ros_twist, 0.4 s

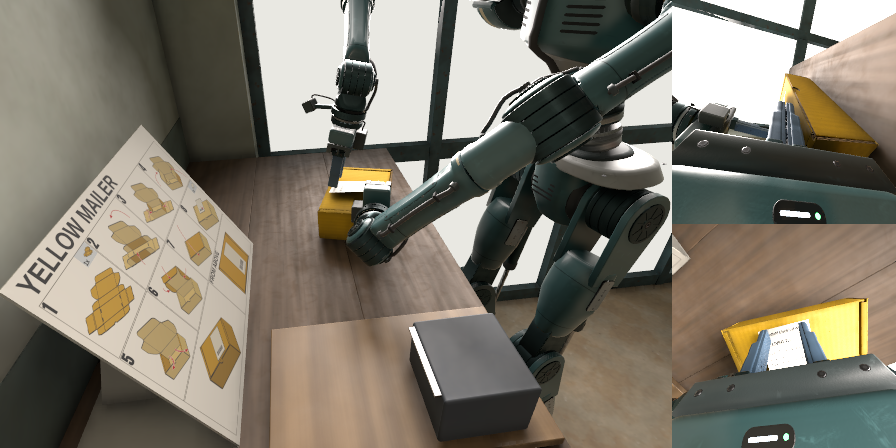R 486 -133 917, 19 -9 -98, -46 -89 -1, 40. L 416 -48 903, -45 -89 -11, 6 9 -99, 0. Base. Camera 709 635 1296, -23 -81 -53, -96 29 -3

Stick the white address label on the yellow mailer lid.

right_twist: {linear: {x: 0.002, y: 0.000, z: -0.037}, angular: {x: 0.00, y: 0.00, z: 0.00}}
right_gripper: {position: 0.040}
left_twist: {linear: {x: 0.000, y: 0.000, z: 0.000}, angular: {x: 0.00, y: 0.00, z: 0.00}}
left_gripper: {position: 0.003}
cmd_vel: {linear: {x: 0.000, y: 0.000}, angular: {z: 0.000}}
